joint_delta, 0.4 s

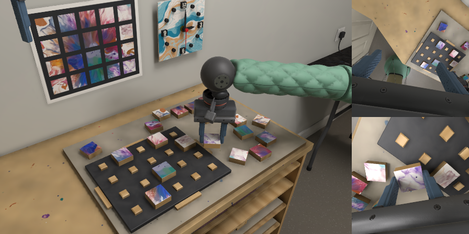R joints 88 77 -79 119 92 -97 -81, 634 -462 81, 0 -1 -100, 83 55 0, 47. L joints 119 9 -92 59 -67 106 -128, 872 -68 431, 0 0 -100, 0 -100 0, 110. Torso joints 560. Camera 334 146 611, 48 -68 -56, -81 -58 1

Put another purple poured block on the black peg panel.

R479493515564504506217494 L500500500499500500500500
